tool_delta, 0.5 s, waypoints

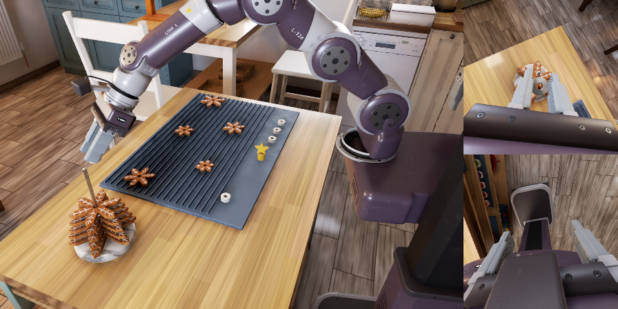R 632 419 795, 0 100 0, 99 0 -14, 94. L -297 431 596, -53 79 -32, -52 -1 85, 26. Base. Camera 693, 0 59 81, 100 -1 0

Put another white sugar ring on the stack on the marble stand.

R500500500500500500500 L514500524500500500496 B500500500
